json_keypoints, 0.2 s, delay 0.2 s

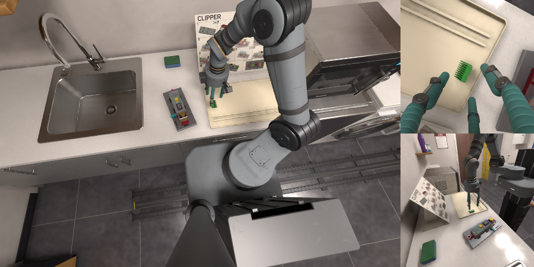R 444 24 81, -1 0 -100, -92 40 1, 68. Base. Camera -5 159 767, 36 -5 -93, -15 -99 0
{"arm": {"points": [445.3, 23.7, 200.9, 484.7, 6.3, 80.5, 403.8, 41.2, 81.3]}, "base": [0.0, 0.0, 0.000]}

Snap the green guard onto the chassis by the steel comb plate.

{"arm": {"points": [448.6, 6.7, 166.2, 485.9, -16.0, 46.0, 409.8, 28.4, 46.3]}, "base": [0.0, -0.1, 0.000]}
